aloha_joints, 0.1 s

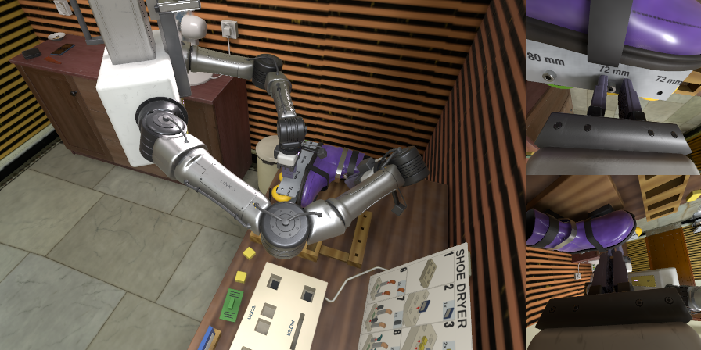R joints 70 55 -62 78 -63 108 80, 514 -360 214, -40 51 -76, -79 -61 0, 6. L joints 78 -9 -93 88 78 -89 -117, 387 -176 116, 0 1 -100, -57 -82 -1, 20. Torso joints 320. Base. Camera 149 -895 878, 14 68 -72, 97 -23 -3
[1.366, -0.152, -1.617, 1.540, 1.365, -1.558, -2.046, 0.21, 1.217, 0.964, -1.089, 1.354, -1.105, 1.893, 1.403, 0.06, 0.320, 0.000, 0.000, 0.000]

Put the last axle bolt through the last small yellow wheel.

[1.372, -0.143, -1.613, 1.499, 1.371, -1.544, -2.103, 0.20, 1.216, 0.963, -1.089, 1.356, -1.105, 1.890, 1.405, 0.00, 0.320, 0.000, 0.000, 0.000]
